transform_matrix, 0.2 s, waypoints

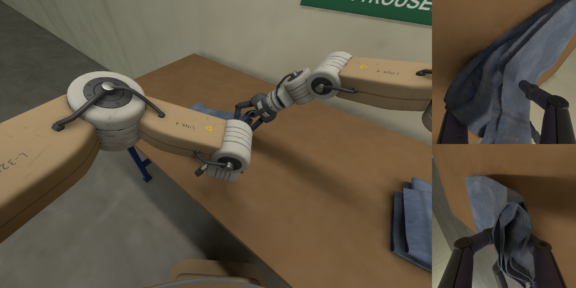R 573 -47 906, 26 60 -75, -48 -60 -64, 7, tips 0 -10 143, 0 13 145. L 488 12 845, 72 5 -69, 51 64 58, 46, tips 0 33 146, 0 -29 146. Base. Head 3 49. Camera 105 3 1319, 66 4 -75, 6 -100 0
right matrix: 0.839 -0.477 0.263 0.573 -0.529 -0.597 0.603 -0.047 -0.131 -0.645 -0.753 0.906; gripper: 0.007; thumb: 0.000 -0.010 0.143; index: 0.000 0.013 0.145
left matrix: -0.469 0.507 0.723 0.488 0.770 0.635 0.055 0.012 -0.431 0.583 -0.689 0.845; gripper: 0.046; thumb: 0.000 0.033 0.146; index: 0.000 -0.029 0.146
base: 0.000 0.000 0.000
head: 0.058 0.848

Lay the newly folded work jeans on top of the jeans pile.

right matrix: 0.839 -0.477 0.263 0.573 -0.529 -0.597 0.603 -0.047 -0.131 -0.645 -0.753 0.907; gripper: 0.000; thumb: 0.000 0.017 0.127; index: 0.000 -0.029 0.115
left matrix: -0.472 0.510 0.719 0.488 0.767 0.640 0.048 0.011 -0.436 0.574 -0.693 0.848; thumb: 0.000 0.030 0.146; index: 0.000 -0.031 0.147
